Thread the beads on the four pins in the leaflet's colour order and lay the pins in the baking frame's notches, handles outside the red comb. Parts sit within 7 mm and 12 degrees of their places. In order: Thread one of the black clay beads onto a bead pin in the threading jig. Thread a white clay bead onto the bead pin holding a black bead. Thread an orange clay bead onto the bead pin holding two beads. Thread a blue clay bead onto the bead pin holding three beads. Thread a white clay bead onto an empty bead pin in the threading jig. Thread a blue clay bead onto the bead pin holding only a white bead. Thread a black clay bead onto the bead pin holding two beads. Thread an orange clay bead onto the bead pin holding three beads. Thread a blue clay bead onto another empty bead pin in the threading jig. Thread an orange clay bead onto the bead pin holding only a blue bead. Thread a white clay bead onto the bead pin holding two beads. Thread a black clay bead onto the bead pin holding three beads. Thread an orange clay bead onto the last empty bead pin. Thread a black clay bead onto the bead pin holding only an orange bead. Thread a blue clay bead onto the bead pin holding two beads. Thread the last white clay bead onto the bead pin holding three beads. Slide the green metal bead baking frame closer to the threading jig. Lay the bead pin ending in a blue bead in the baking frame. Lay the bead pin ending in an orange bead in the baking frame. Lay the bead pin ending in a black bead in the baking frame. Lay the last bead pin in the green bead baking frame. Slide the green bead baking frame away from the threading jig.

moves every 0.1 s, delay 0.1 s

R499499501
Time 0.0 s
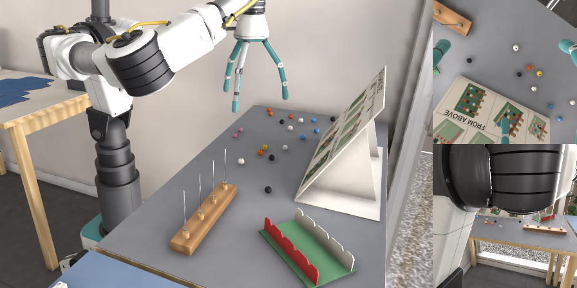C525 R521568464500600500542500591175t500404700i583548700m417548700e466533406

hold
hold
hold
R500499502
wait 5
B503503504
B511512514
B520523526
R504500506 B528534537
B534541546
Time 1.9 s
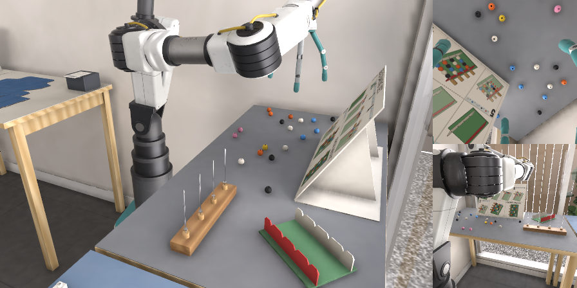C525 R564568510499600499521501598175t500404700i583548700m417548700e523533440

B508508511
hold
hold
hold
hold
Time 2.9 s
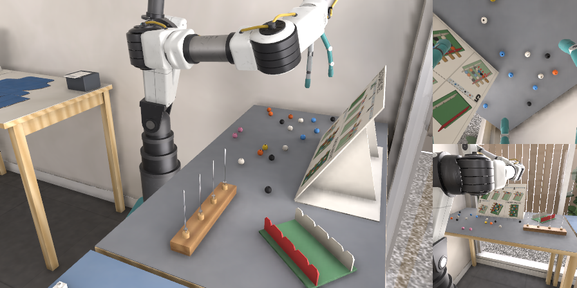C525 R570568518500600500516500599175t500404700i583548700m417548700e532533447

R497501496t500502500i498499500m502499500
R494504490500499500500t500508500i493496500m507496500e490498485
R489510478500498500500t500512500i490494500m510494500e480494472
R483515467500497500500t500511500i490495500m510495500e469490460
R479519456500496500500t500511500i491495500m510495500e458488451
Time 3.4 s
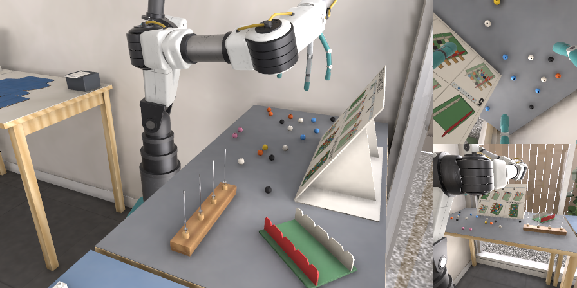C525 R568570513500600500515500599157t500415700i574542700m426542700e530532443

R476522449500496500500t500511500i491495500m509495500e449484448
R474524446500495500500t500511500i491494500m509494500e444486449
R473525445500495500500t500511500i491494500m509494500e443494453
R473525446500495500500t500511500i490494500m509494500
R473525445500496501500t500511500i490495500m510495500
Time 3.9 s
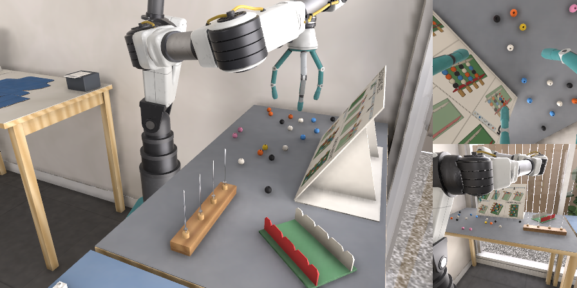C525 R558580491500600500509500600121t500434700i559533700m442533700e510526423

R473525445500496501500t500511500i490495500m510495500
R474526445500495501500t500511500i490494500m510494500
R474525445500495500500t500511500i490494500m510494500
R473525445499495500500t500512500i490494500m510494500
R474525445499495500500t500512500i490494500m510494500
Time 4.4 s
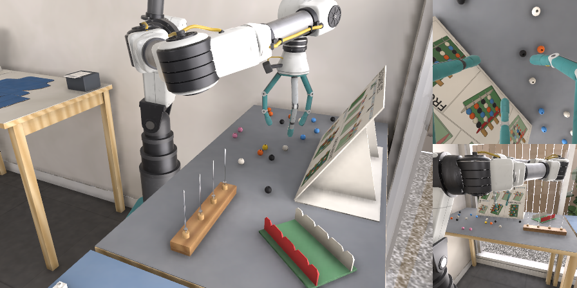C525 R548591468500600501502499600084t500453700i542524700m458524700e486534409

R473525445499495500500t500512500i490494500m510494500
R474525445500495500500t500512500i489494500m511494500
R474525446500496500500t500513500i489494500m511494500
R476527451499496500500t500512500i489494500m511494500
R480528458499496500500t500506500i495497500m505497500
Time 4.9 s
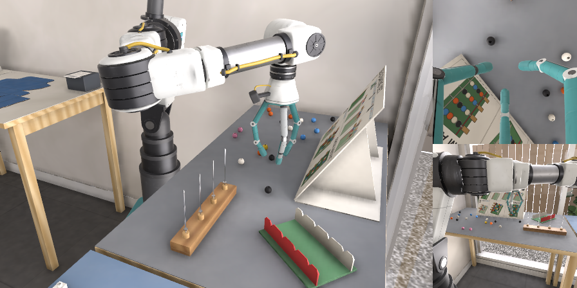C525 R537602445500600501495499600043t500474700i525515700m475515700e462539402

R486525472t500504500i495497500m505497500
R492519484499498500500t500504499i495497499m505497499
R496511494t500511497i487493496m513493496
Rt500499500i499499500m501499500
hold
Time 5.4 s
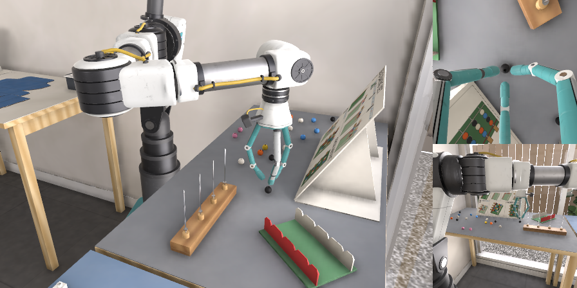C525 R533611435500600500491500600015t500486698i512507697m488507697e450541402

hold
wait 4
R500498503
hold
R499497503
R499498502
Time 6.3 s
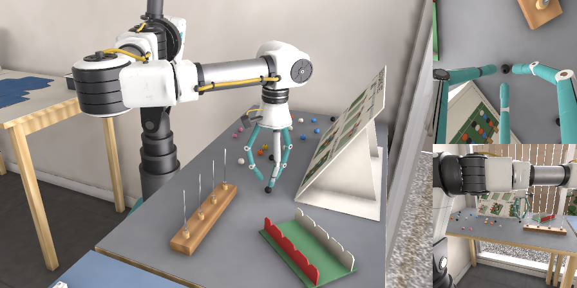C525 R533611435500600500491500600027t500479700i517510700m483510700e450541402

hold
hold
R500503501500499500500
R500507501
R500513501
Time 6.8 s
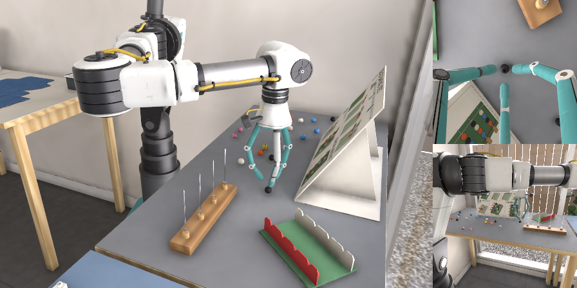C525 R533612435500600500491500600027t500479700i517510700m483510700e450541402

R499517501
R499517501
R499514501
R499508501
hold
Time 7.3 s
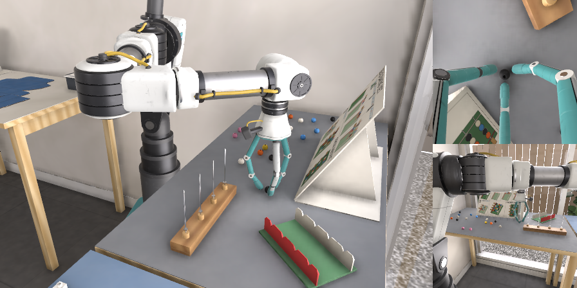C525 R533619435500600500491500600027t500479700i517510700m483510700e450542402

hold
hold
Rt500503500i497499500m503499500
Rt500505500i496498500m504498500
Rt500505500i496498500m504498500
Rt500505500i496497500m504497500
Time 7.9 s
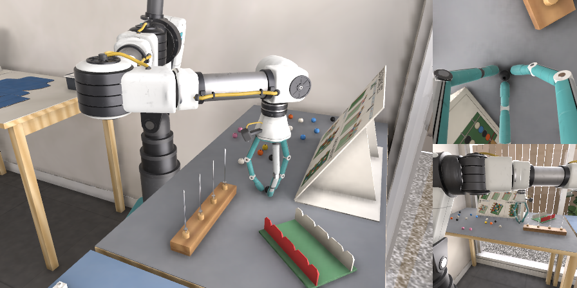C525 R533619435500600500491500600020t500483700i514508700m486508700e450542402

Rt500505500i496497500m504497500
Rt500501500i495497500m505497500
Rt500504498i495497498m505497498
Rt500508497i490495496m510494496
Rt500512495i486492493m514492493
R500497501t500511496
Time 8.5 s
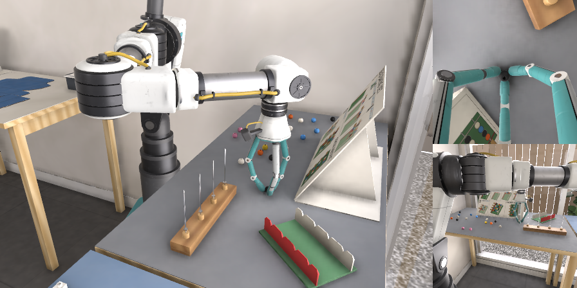C525 R533619435500600500491500600014t500486699i511507700m488507700e450542402

R500495501
R499488501
R497480499i487493495
R492469491
R486460481
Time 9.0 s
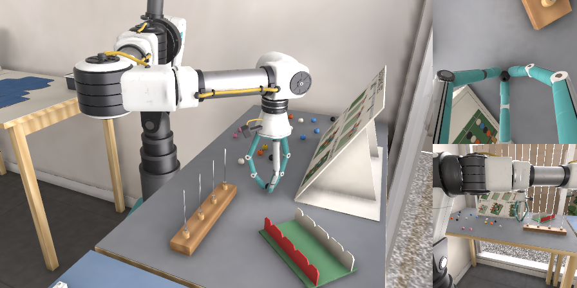C525 R532616435500600500491500600013t500487699i511506699m489507699e450542402

R478456470
R472457462
R468459458
R466460456
R465461455500500500500e465503505
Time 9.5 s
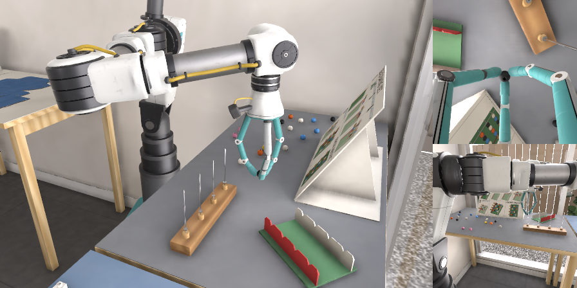C525 R524600423500600500491500600013t500488699i511507699m489507699e438540403

R462463455
R459466456
R455471457
R451476459e463498512
R449480461e459489515
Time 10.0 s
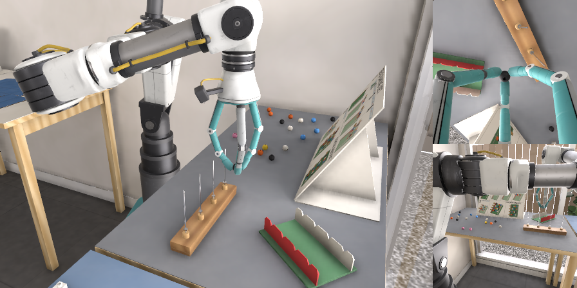C525 R508586403501600501491499600013t500488699i511507699m489507699e423541406

R448485464e459483517
R452489469e459479519
R461493477e468478517
R473495485e478479513
R485497493e488485508
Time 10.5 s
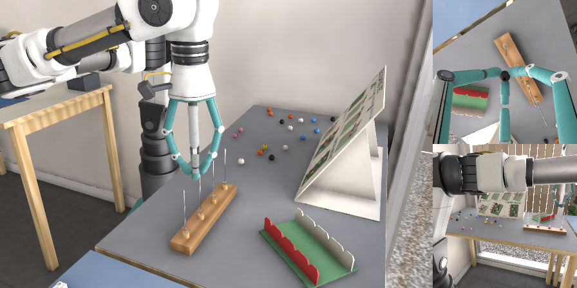C525 R488580389500600501491499600013t500488699i511507699m489507699e406535413

hold
R497498500
hold
hold
R499505502t500509498m514491494e498495502
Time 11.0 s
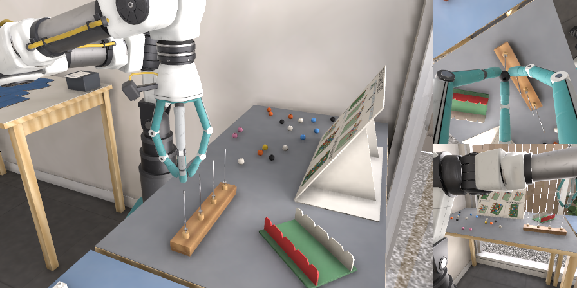C525 R484580386500600500491500600013t500488699i511507699m489507699e403532415

R498511502e495490504
R498516502e494490505
R498518501e494495504
R498520501
R499522501
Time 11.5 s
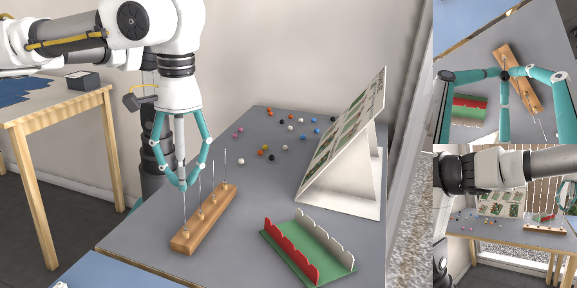C525 R484585386500600500491500600013t500487699i511506699m488506699e401529416

R499530501
R499539501
R499543501e499506500
R499542501
R499533502
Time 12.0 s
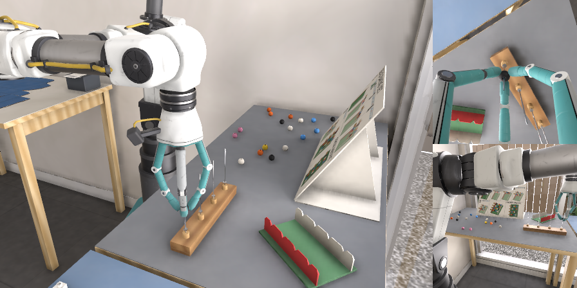C525 R484600386500600501491499600013t500487699i511506699m488506699e400529417

R500523502
R499513502
hold
hold
hold
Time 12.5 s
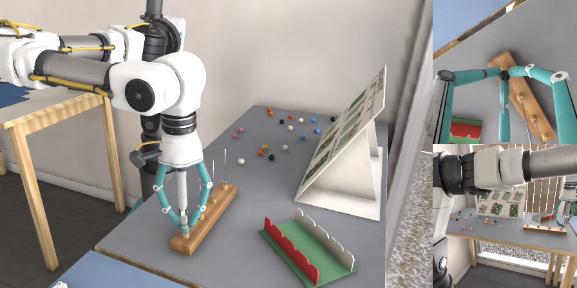C525 R484609387500600501491500600013t500487699i511506699m488506699e400530417

R500498501
Rt500510496i488492495m515493494
Rt500505498i494496497m507496497
R499497501t500500501i499500500m500499500
R499494501t500499500i500501500m499500500
R499488501t500499500i501501500m499501500
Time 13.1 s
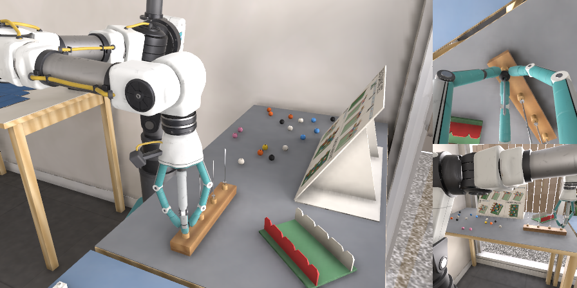C525 R484609386500600500491500600014t500486699i511507699m488507699e400530417

R500476501t500498500i502501500m499501500
R500462501t500497500i502501500m498501500e502499499
R500449503t500495500i504502500m496502500e503499498
R500439505i504502500e506498497
R503441515e506495497
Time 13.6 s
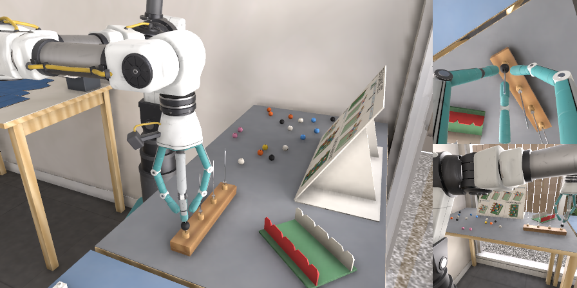C525 R484598386500600500491500600022t500482700i515509699m485509699e400529417

R507453533m499501500e505487499
R512469550e504486500
R514484562e505490499
R516493567e508497496
R516497568e512502493
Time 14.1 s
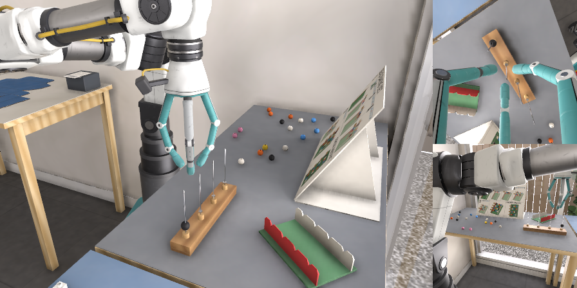C525 R488580400500600500491500600028t500480700i517510699m482510699e401525417

R516499569e517504490
R517501569e523505487
R519504568e531507484
R520508567e538511481
R522513565
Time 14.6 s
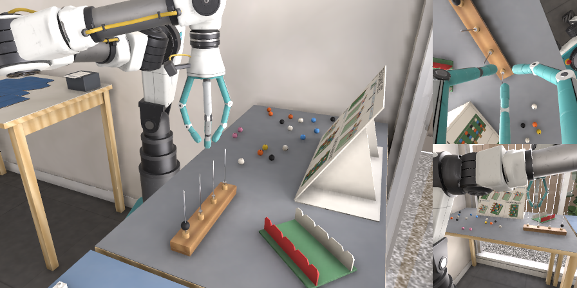C525 R495581428500600499491501600028t500480700i517510699m482510700e410527412

R524519563
R526525560
R527530557
R528534554
R529537551501501500500
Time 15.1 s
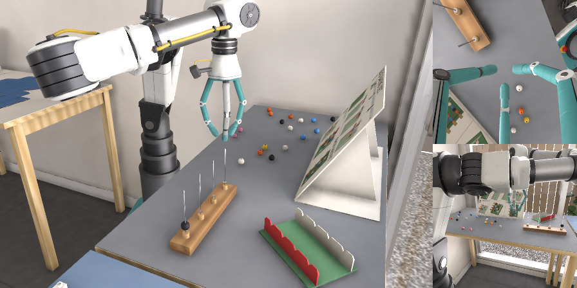C525 R506590453500600500491500600028t500480700i517510699m482510700e436536403

R528540546e564532501
R525541540
R518537531
R511529520
R505519511
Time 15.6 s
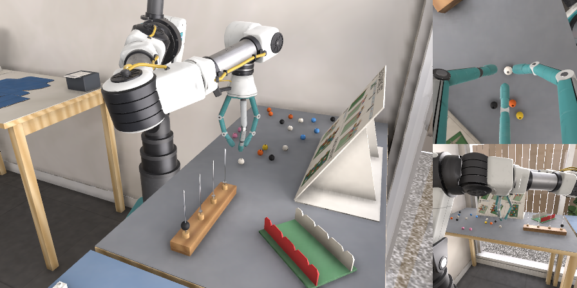C525 R517606471499600500491500600028t500480700i517510699m482510700e463550403

R501510504
hold
hold
hold
hold
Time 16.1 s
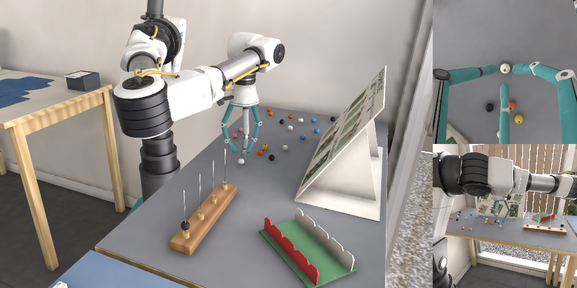C525 R518611473500600500491499600028t500480700i517510699m482510700e466552403

R500502502
R499507502
R499513502500499500500
R499517502
R499516502
R500513501
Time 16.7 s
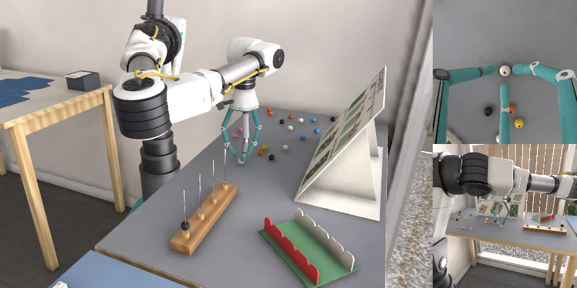C525 R518615473500600501491499600028t500480700i517510699m482510700e465553403

R499508501
hold
hold
hold
hold
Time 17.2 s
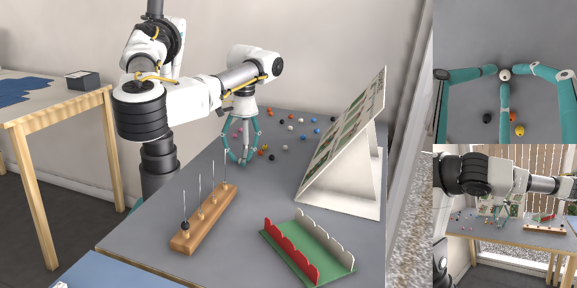C525 R518619473500600501491499600028t500480700i517510699m482510700e464554403

Rt500505500i496498500m504497500
hold
Rt500505500i496498500m504498500
Rt500505500i496497500m505498500
Rt500505500i496497500m504498500
Rt500501500i499499500m501499500
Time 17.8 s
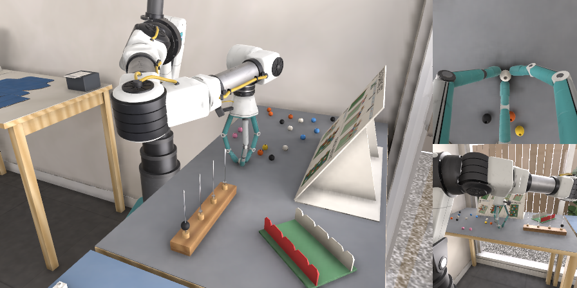C525 R518619473500600501491499600016t500487700i513508700m488507700e464554403

Rt500504498i494497497m506497497
Rt500509496i489493495m511494495
Rt500512495i486492494m514492494
Rt500510496
R499498502t500509497i486491494
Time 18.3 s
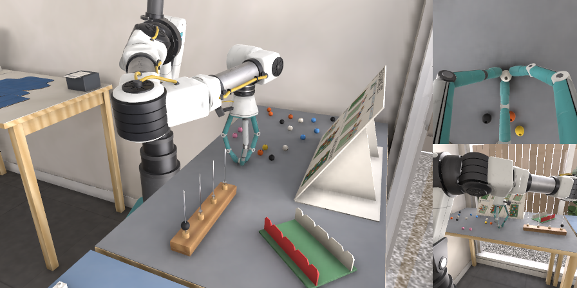C525 R518619473500600501491499600013t500489698i512508699m489506699e464554403

R500497502
R499491501
R499484500
R494475493
R487466484499500500500
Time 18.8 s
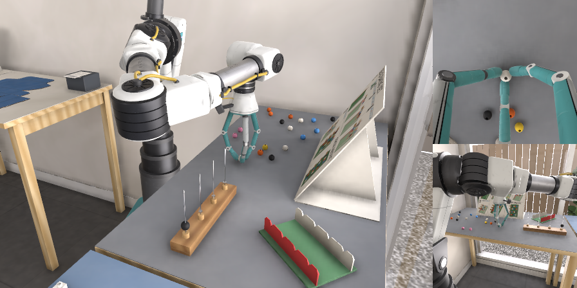C525 R518616473500600501491499600013t500489699i512507699m489506699e465554403

R478462472
R471462461
R466465454m514494495
R464467451
R463467451e409455519
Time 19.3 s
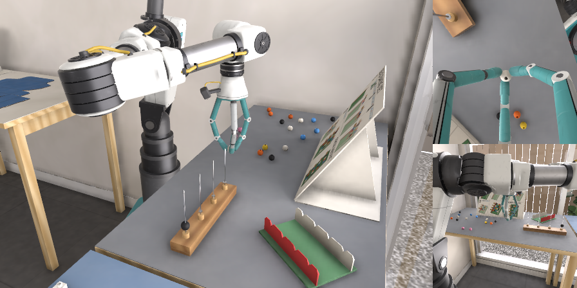C525 R508602459500600500491500600013t500489699i512507699m489507699e445541402

R463468451e414462526
R464468450e421470530
R465469448e430478532
R467471446
R470473444
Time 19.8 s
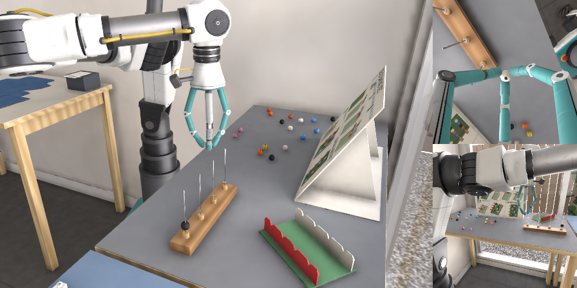C525 R493589437500600500490500600013t500489699i512507699m489507699e411526412

R475477440
R480481437e478496515
R486485435e489500507
R490489433e497502501
R495492435e505501496
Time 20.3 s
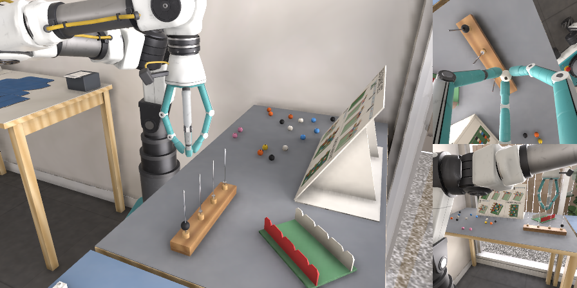C525 R485581411500600501490499600013t500489699i512507699m489507699e397523420

R499495438e511502492
R501497448498500500500e513502491
R502499462
R500499477
R500498490
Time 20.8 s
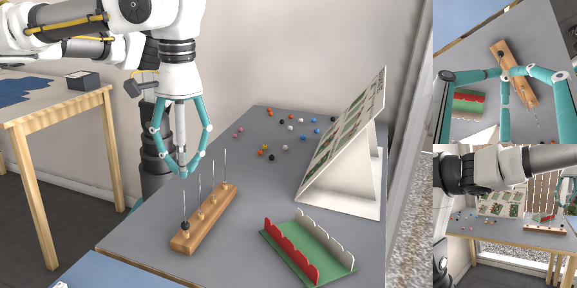C525 R484580388500600501490499600013t500489699i512507699m489507699e401523418

hold
hold
hold
R499504501
R500510500t500508498i485492494m514494495
R500515500
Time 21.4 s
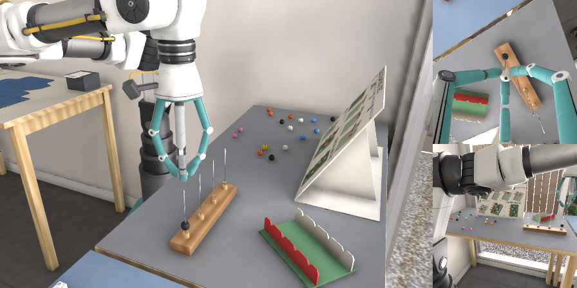C525 R484580387500600500491500600013t500489699i512507699m489507699e401523417

R500517500
R500517500
R499518501
R499524501
R499531501e497507500
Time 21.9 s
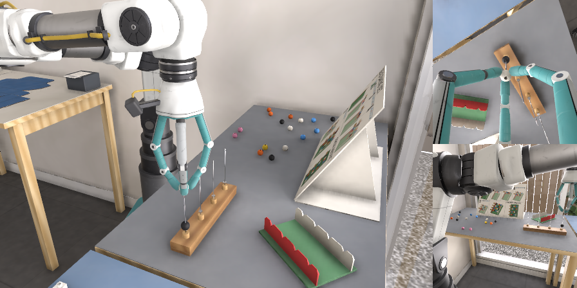C525 R485587386500600500491500600013t500488699i512507699m489507699e401523417

R499535501
R500535501
R499529502
R499520502
R499511502
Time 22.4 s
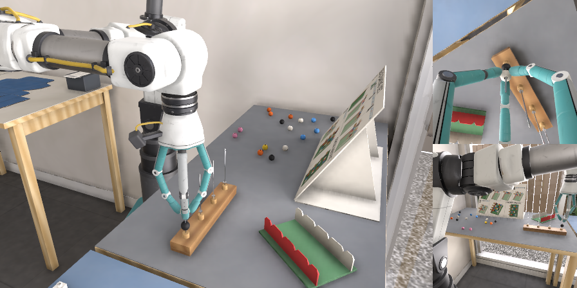C525 R485601386500600500490500600013t500488699i512507699m489507699e400525417

hold
hold
hold
hold
R500497501t500504499i492496498m507497498
R500495501t500499500i500500501m500500501
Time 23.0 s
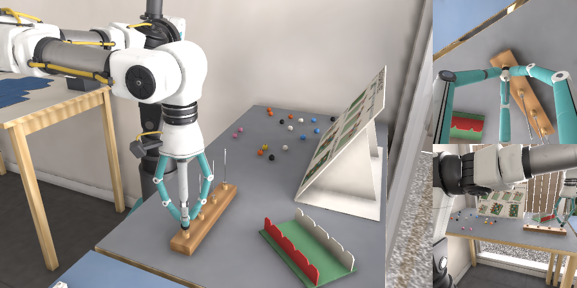C525 R485604386500600500491500600013t500488699i512507699m489507699e400525417

R500490501i501500500m499500500
R499483501t500498500i501500499m499501499
R499469501t500498500i501501499m499501499e500499500
R499455503t500498500i502501500m498502500e502499499
R503445509500501500500t500495500i504502500m496502500e505499497
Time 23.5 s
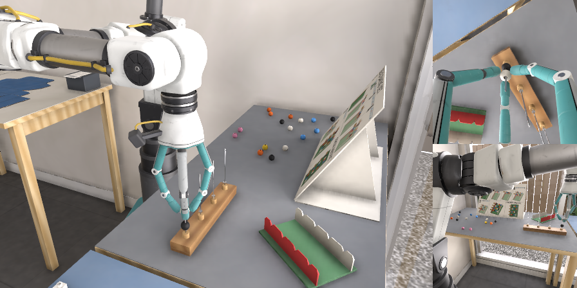C525 R485598386500600499490501600018t500485699i514508699m487508699e400525418

R508443519500502500500t500495500i503502500
R516457535500503500500m497501500
R523475550500504500500
R527489560500505500500e519504489
R529496564501506500500e525508486
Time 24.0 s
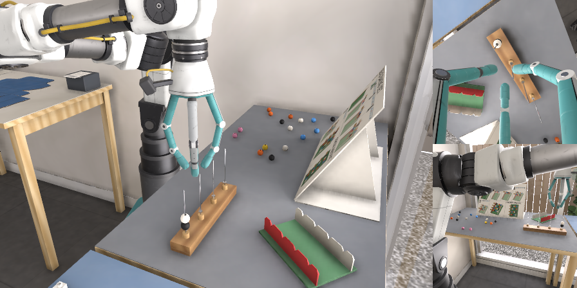C525 R490580398501600499494501600027t500480699i517510699m483510699e403523416

R530498565501506500500
R530498565501506500500
R530499565501506500500
R530499565501506500500
R530501565501506500500
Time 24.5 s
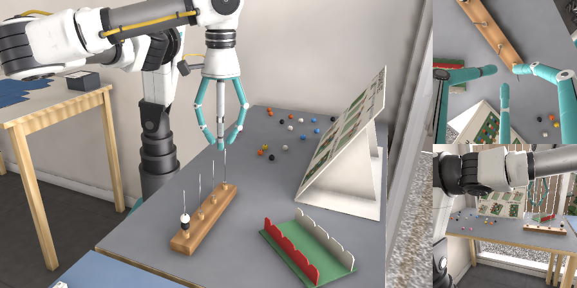C525 R503580424500600499503501600027t500480699i517510699m483510699e416527409

R529504565501506500500
R529509564501506500500
R529513563501506500500
R528518562501506500500e575535498
R528522561501506499500e572531505
